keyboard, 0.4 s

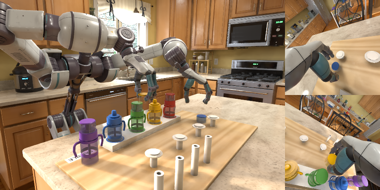R 7 164 768, 0 100 1, 63 1 -78, 41, tips 21 25 153, 35 87 155, 8 87 154. L 281 234 971, -1 100 0, -100 -1 7, 71, tips 22 -12 153, 34 -103 154, 9 -104 154. Base. Camera 373, 0 21 98, 100 0 0

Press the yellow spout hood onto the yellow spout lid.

R> d32 r9 w86 x15 L> d31 f47 w16 q4
